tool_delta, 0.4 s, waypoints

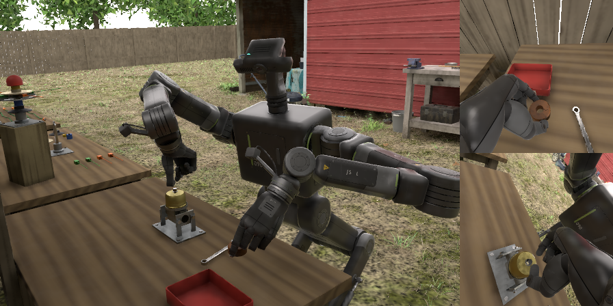R -159 383 1036, 0 100 0, 23 0 97, 9, tips 18 30 106, 18 63 107, 6 43 74, -10 40 66, -21 39 59. L 1 449 810, -43 88 20, 41 0 91, 24, tips 15 -19 124, 15 -70 126, 7 -45 63, -10 -43 56, -22 -42 51. Base. Camera 1378, -1 28 96, 100 4 0

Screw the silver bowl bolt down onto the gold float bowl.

R501500522499500465500t500500500i500500500m500500500r500500500l500500500 L501500500500500500485t501488498i501511497m500500500r500500500l500500500 B500500500
